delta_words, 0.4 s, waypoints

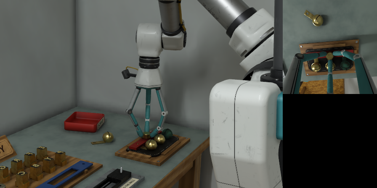R 31 489 1321, 0 100 0, 89 0 46, 24, tips 0 -19 199, 17 8 200, -14 9 199. Base. Camera 534, 1 27 96, 100 -3 0

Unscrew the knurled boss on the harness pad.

R up 2 cw 66 open 5t500499499i501501499m498501500 B500500500
